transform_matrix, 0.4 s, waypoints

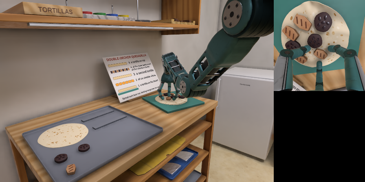R 493 -376 39, 0 0 -100, -41 91 0, 57, tips 0 -37 152, 31 18 152, -31 18 153. Base. Camera 13 546 384, 59 -76 -28, -79 -61 -3
matrix: -0.912 -0.409 0.003 0.493 -0.409 0.912 -0.001 -0.376 -0.002 -0.002 -1.000 0.039; gripper: 0.057; thumb: 0.000 -0.037 0.152; index: 0.031 0.018 0.152; middle: -0.031 0.018 0.153
base: 0.000 0.000 0.000

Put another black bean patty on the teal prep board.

matrix: -0.912 -0.409 0.003 0.493 -0.409 0.912 -0.001 -0.374 -0.002 -0.002 -1.000 0.050; gripper: 0.060; thumb: 0.000 -0.038 0.152; index: 0.033 0.019 0.152; middle: -0.033 0.019 0.153
